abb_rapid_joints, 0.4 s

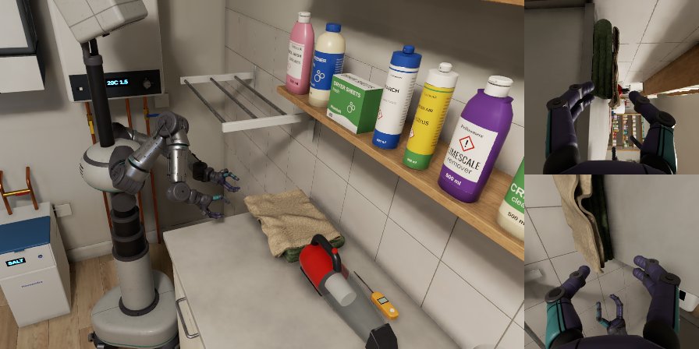R joints 142 -2 -60 140 122 -73 39, 294 -360 81, 84 -10 -53, -53 6 -85, 46, tips 0 -29 96, 8 28 97, -8 28 97. L joints 70 -1 92 79 -18 29 82, 414 -193 55, 63 -78 -4, -6 -10 99, 36, tips 0 24 96, 8 -23 97, -8 -24 97. Torso joints 274. Camera -66 -1328 843, 40 76 -51, 90 -43 6
T_ROB_R: MoveAbsJ [142.2,-2.4,-60.5,140.4,121.7,-72.8,39.5], vmax, fine, tool0;
T_ROB_R: g_MoveTo 46.0;
T_ROB_R: Set_thumb [0.0,-29.2,96.2];
T_ROB_R: Set_index [7.6,28.3,96.7];
T_ROB_R: Set_middle [-7.6,27.7,96.8];
T_ROB_L: MoveAbsJ [70.2,-1.1,92.0,79.4,-17.7,29.5,82.5], vmax, fine, tool0;
T_ROB_L: g_MoveTo 36.4;
T_ROB_L: Set_thumb [0.0,24.2,96.0];
T_ROB_L: Set_index [7.6,-23.5,96.6];
T_ROB_L: Set_middle [-7.6,-23.5,96.6];
Set_torso [274.1];

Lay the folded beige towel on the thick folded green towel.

Stop;
